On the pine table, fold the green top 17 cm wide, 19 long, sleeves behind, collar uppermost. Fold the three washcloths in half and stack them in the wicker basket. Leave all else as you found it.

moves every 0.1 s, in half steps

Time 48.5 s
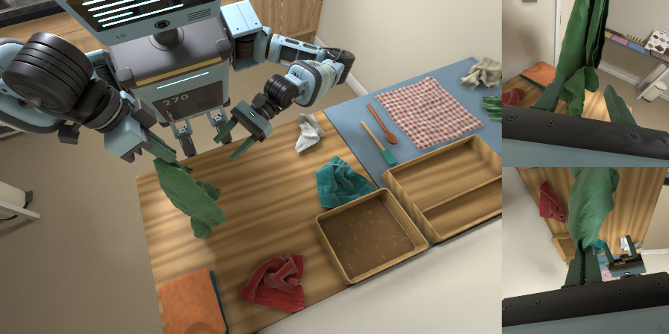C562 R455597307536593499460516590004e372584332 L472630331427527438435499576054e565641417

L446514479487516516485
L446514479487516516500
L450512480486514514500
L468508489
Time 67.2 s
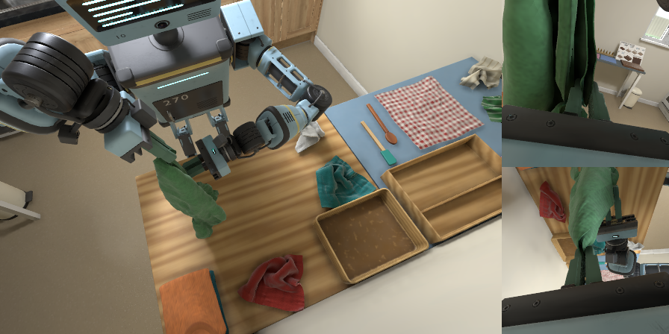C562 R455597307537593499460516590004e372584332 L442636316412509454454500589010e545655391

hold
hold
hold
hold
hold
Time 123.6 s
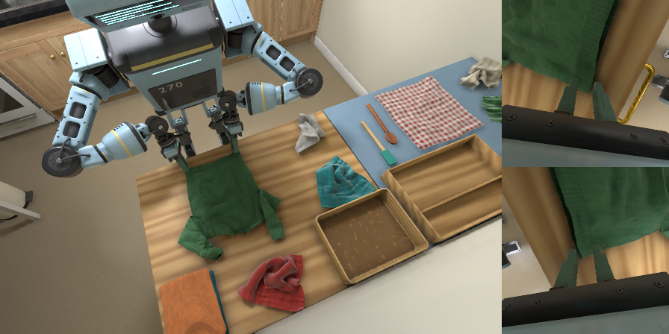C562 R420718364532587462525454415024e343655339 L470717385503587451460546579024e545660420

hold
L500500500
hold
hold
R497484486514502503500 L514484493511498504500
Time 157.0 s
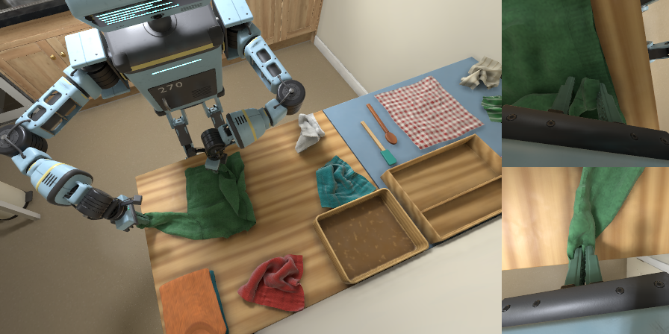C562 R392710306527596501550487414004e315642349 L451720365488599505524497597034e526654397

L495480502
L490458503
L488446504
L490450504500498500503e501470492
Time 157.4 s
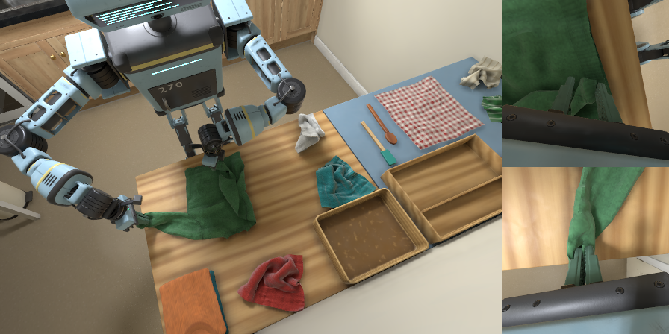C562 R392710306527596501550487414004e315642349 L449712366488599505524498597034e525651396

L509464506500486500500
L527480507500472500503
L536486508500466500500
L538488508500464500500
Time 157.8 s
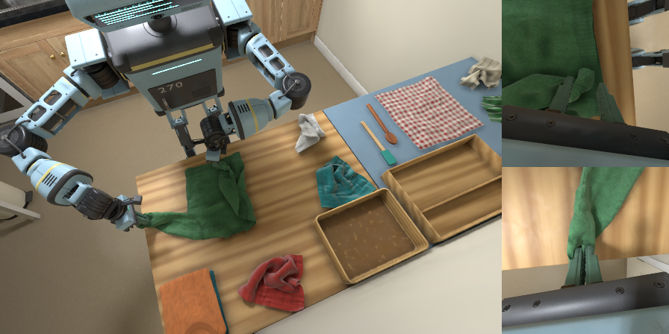C562 R392710306527596501550487414004e315642349 L454707368488599503507498600037e530647399

L538488508499464502500
L536488506499466502504
L536488506500466500500
L536488508502466501500
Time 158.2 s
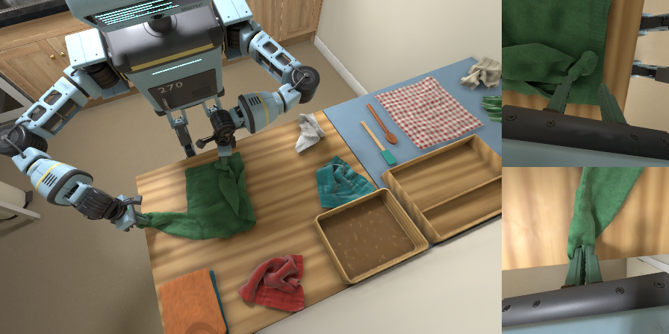C562 R392710306527596501550487414004e315642349 L461704369486599499481498598041e537647405

L538488508502464501500
L538488508500464500503e528484528
L536486506500466500500e528486528
L536488506500466500500e525492529
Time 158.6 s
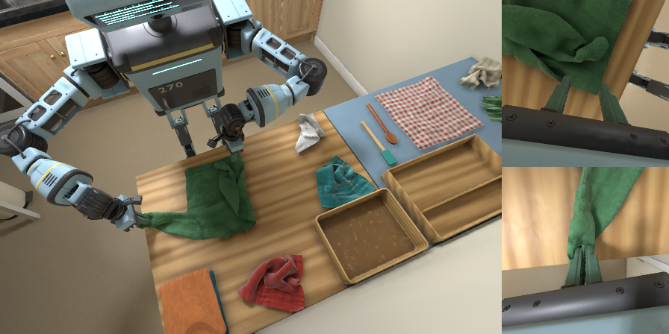C562 R392710306527596501550487414004e315642349 L468702371486599496459498591044e544644412

L531494508502466501500
L525500508504466501500
L520506508506466502500
L520506508505466504500
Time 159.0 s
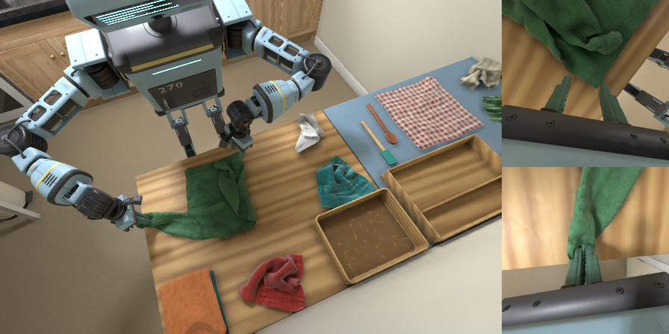C562 R392710306527596501549487414004e315642349 L475701372486599495437496578044e548645417

L522504509505466504500
L522504509505466504500
L520504508506464502500
L520504508506464502500
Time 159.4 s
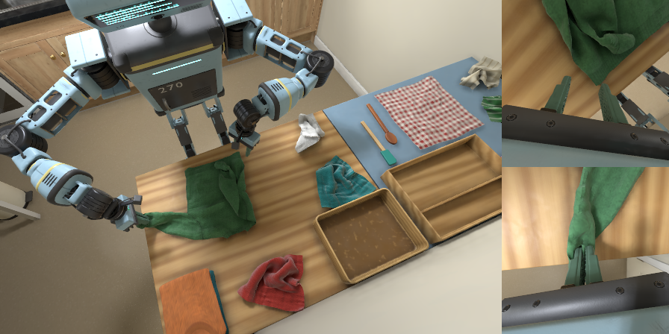C562 R392710306527596501550487414004e315642349 L480702374485599494418490556044e551646423

L520504508506466502500
L522504509503466503500
L522504509503466503500e513494527
L520504508504468501500
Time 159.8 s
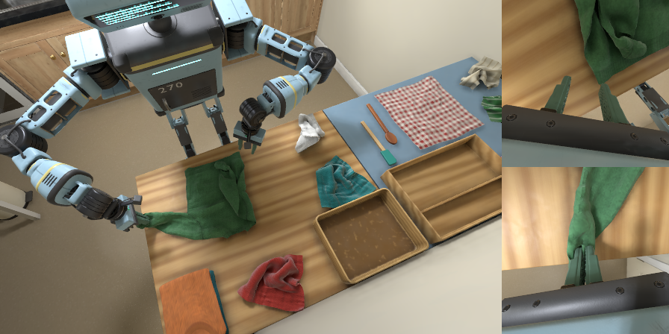C562 R392710306527596501549487414004e315642349 L485703376484598493406487532044e554646428

L511502504504480501500
hold
hold
hold
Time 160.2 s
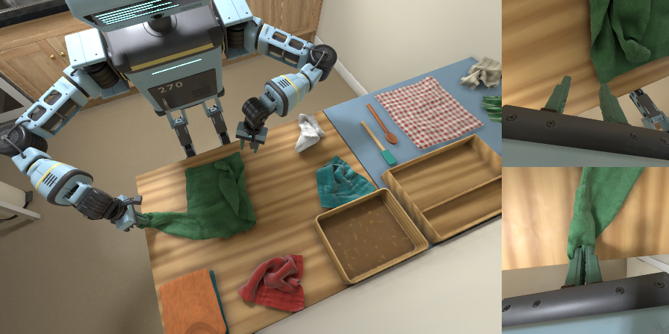C562 R392710306527596502550487414004e315642349 L486703377484598494404486524044e554646430

L497504503500492511500
L491510507500484522497
L490512509500480526500
L489510506502478527497
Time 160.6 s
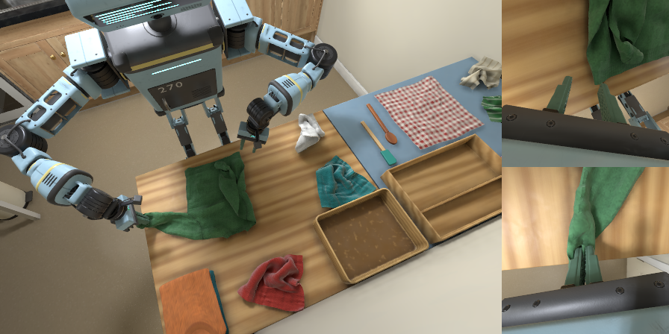C562 R392710306527596501550487414004e315642349 L484705378472596492405474515041e556648435

L489512506503478525500
L489512506501480524500
L491510507500480526500
L491510507502478527496
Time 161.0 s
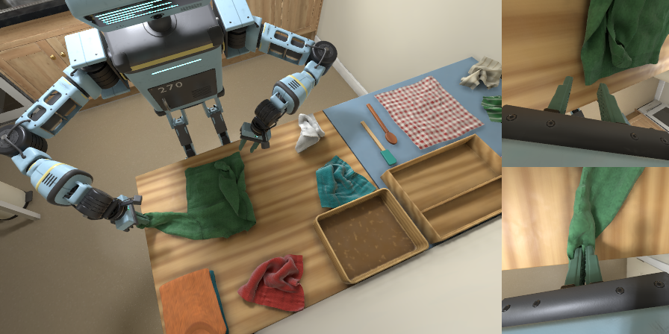C562 R392710306527596501550487414004e315642349 L482707379458590488409458501039e558651443

L491512507503478525500
L491510507501480524500
L491510505500480526500
L491510505500478526496
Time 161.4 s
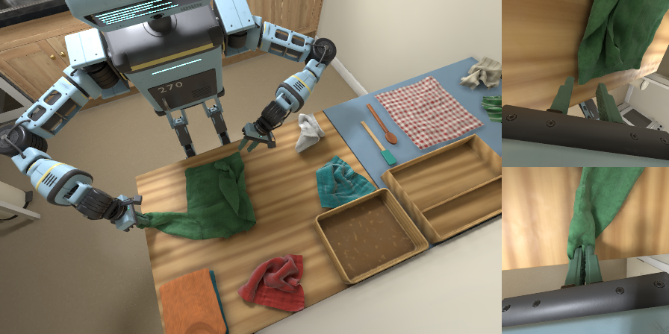C562 R392710306527596501550487414004e315642349 L480709380442579481422440486035e559654451

L491510505500478526500
L491510505501480524500
L490520503500488515500
L490528498500496504500
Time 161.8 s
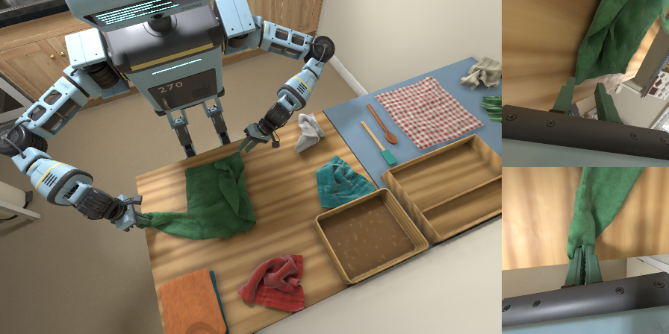C562 R392710306527596501550487414004e315642349 L478712381433569473435428475031e559656457

L486534497
L489532496
L492524499
L494514498e499502491
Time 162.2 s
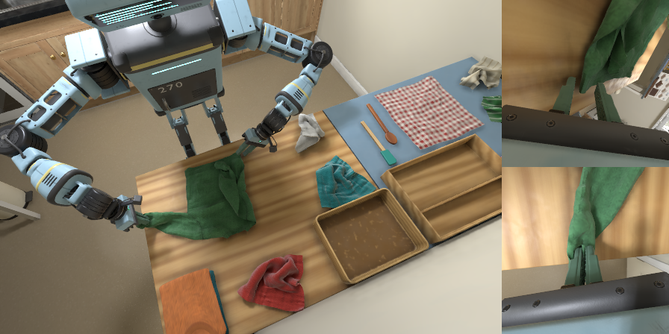C562 R392710306527596501549487414004e315642349 L476718380433569474435428475031e557660455

L496510499
L494512498
hold
hold
L490508503
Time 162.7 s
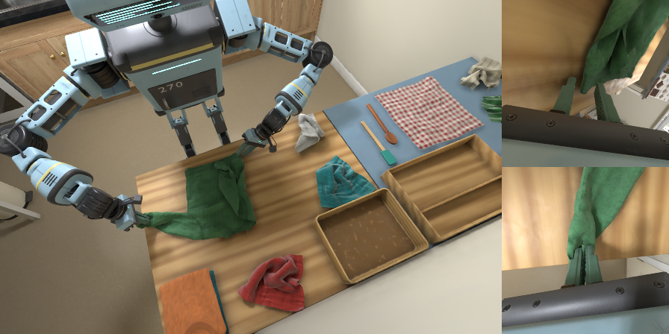C562 R392710306527596501550487414004e315642349 L476718380434570473435428475030e558659454

L487504506
L487502506
L487502506
hold
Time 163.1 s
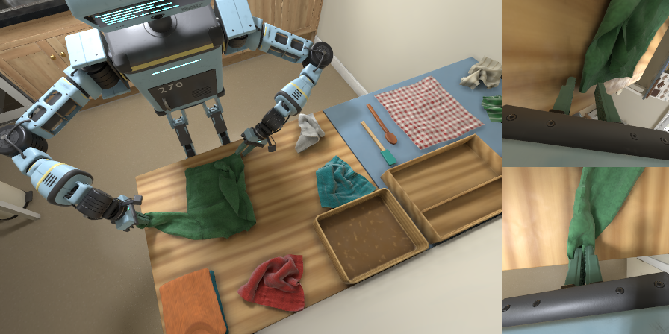C562 R392710306527596502550487414004e315642349 L475718381434570473434429475031e558659454

hold
hold
L490502498
L484502496
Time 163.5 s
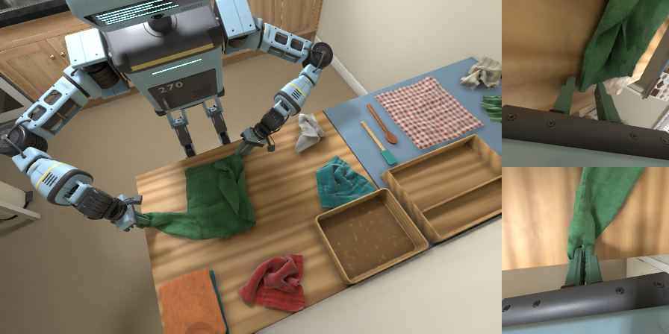C562 R392710306527596501550487414004e315642349 L474718381434570473435428475031e557659454

L481502493
L483502493
L485502494
L483502493
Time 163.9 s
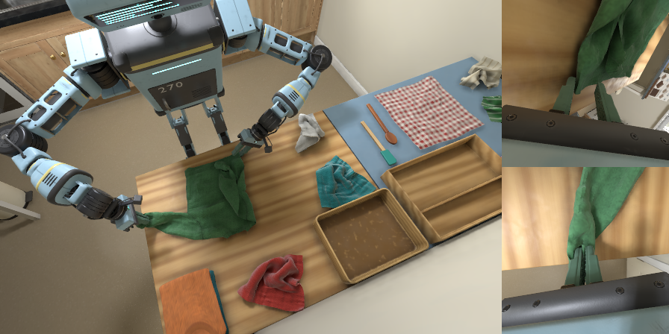C562 R392710306527596501550487414004e315642349 L471718380433570473435428475031e557661452

L483500493
L485500494
L491500496
hold
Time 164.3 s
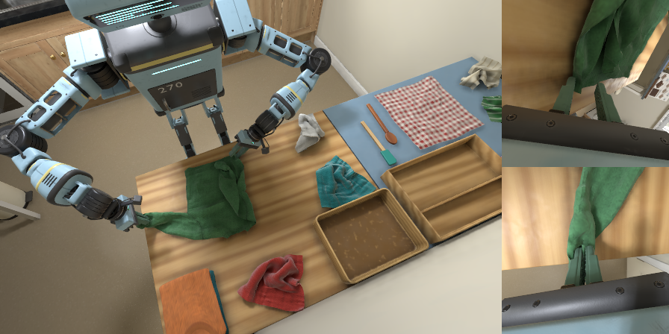C562 R392710306527596501550487414004e315642349 L468718379433570474435428475031e556662450

hold
hold
L500504500504500489500
L500506500509500478497
L500508500511500472500
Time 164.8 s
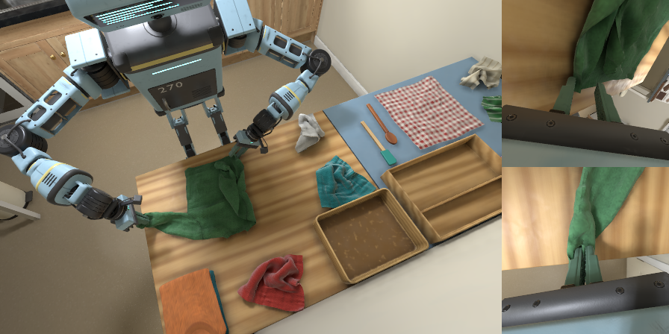C562 R392710306527596501549487414004e315642349 L468719379437574475431432474031e555662447

L500508500511500472500
L500506500511500472500
L502506501513500473500e486494449
L502506501513500473500
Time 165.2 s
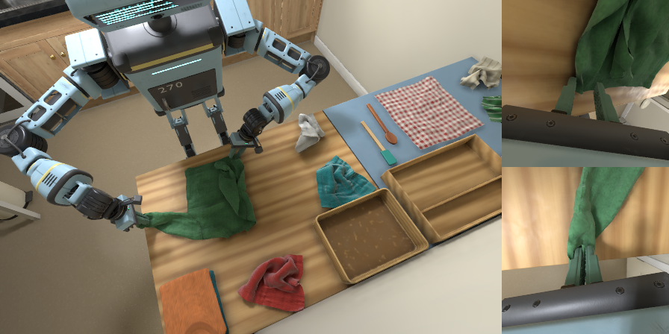C562 R392710306527596501550487414004e315642349 L469720379456588483418453468028e553662437

L503506499511500472497
L503504499511502472500
L500502500510502474500
L496502499507500483500
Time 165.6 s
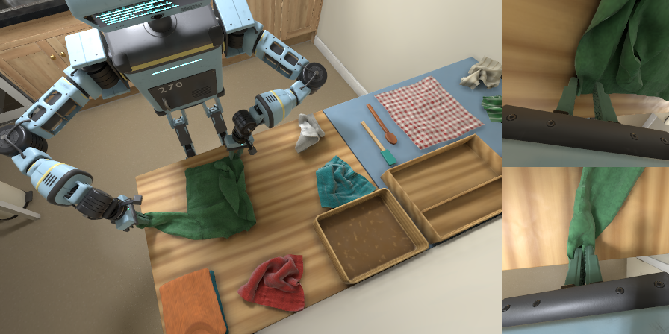C562 R392710306527596501550487414004e315642349 L469721379473596489411471466025e548661426

L493502497
L492500499
L492500499
L494500498
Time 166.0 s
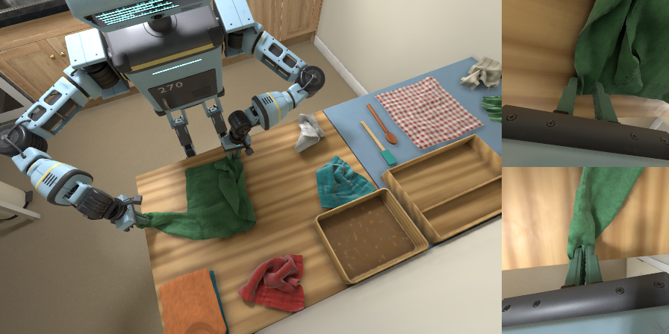C562 R392710306527596501550487414004e315642349 L468721379478597491410476465025e546662423

hold
L498500499
hold
hold
hold
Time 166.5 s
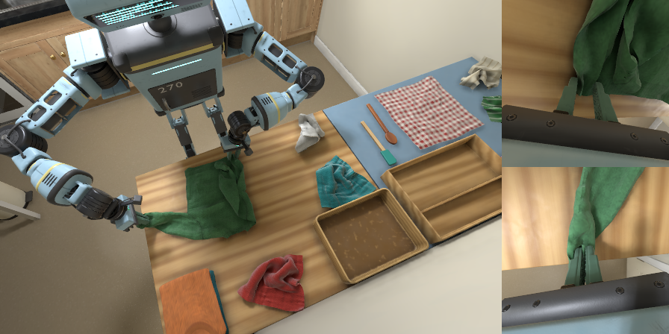C562 R392710306527596501550487414004e315642349 L467721379478597491410476465025e546662423

L502500501500500500492
L504502501500500500490
L504502501500500500494
L504502501500500500492
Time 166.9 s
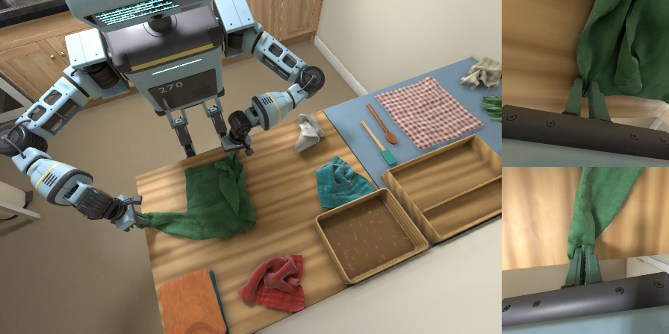C562 R392710306527596501550487414004e315642349 L468722379478597491410476465006e546662423

L504502501
L504502501
L504502501
L504502501
